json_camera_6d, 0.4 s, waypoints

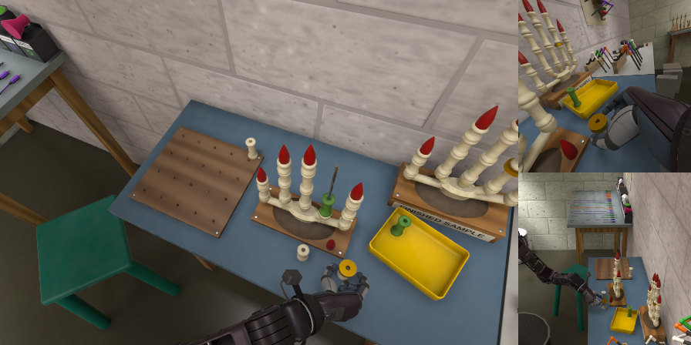R 168 192 603, 33 -38 86, 93 27 -24, 23, tips 12 15 104, 12 64 105, 5 36 61, -8 34 53, -19 33 47. Base. Camera 672, -8 -51 -86
{"arm": {"position": [0.168, 0.192, 0.603], "rotation": [0.139, -0.884, -0.446, 0.932, 0.269, -0.243], "gripper": 0.023, "thumb": [0.012, 0.015, 0.104], "index": [0.012, 0.064, 0.105], "middle": [0.005, 0.036, 0.061], "ring": [-0.008, 0.034, 0.053], "little": [-0.019, 0.033, 0.047]}, "base": [0.000, 0.000, 0.000]}

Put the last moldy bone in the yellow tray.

{"arm": {"position": [0.163, 0.198, 0.590], "rotation": [0.142, -0.883, -0.447, 0.930, 0.273, -0.245], "gripper": 0.023, "thumb": [0.012, 0.015, 0.104], "index": [0.012, 0.064, 0.105], "middle": [0.005, 0.037, 0.062], "ring": [-0.008, 0.034, 0.055], "little": [-0.018, 0.033, 0.049]}, "base": [0.000, 0.000, 0.000]}
